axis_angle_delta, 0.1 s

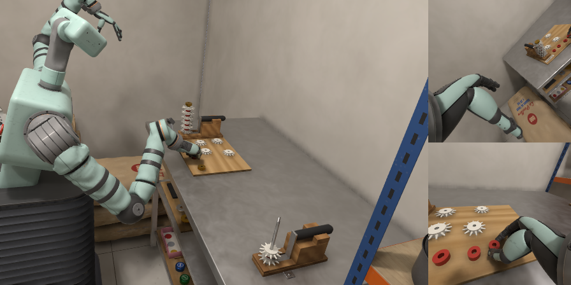R 592 -49 22, 38 48 -79, 78 -62 0, 9, tips 13 24 104, 13 54 105, 5 36 60. L 330 454 374, 0 0 -100, -100 0 0, 81, tips 13 10 103, 18 -89 104, 3 -89 105. Base. Camera 175 -1086 619, 39 82 -43, 92 -38 11

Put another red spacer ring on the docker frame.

right position: 0.0 0.0 0.0; gripper: 0.0; thumb: 0.0 0.4 -0.1; index: 0.0 -0.3 -0.1; middle: 0.0 0.0 -0.3
left position: 0.0 0.0 0.0
base: 0.0 0.0 0.0
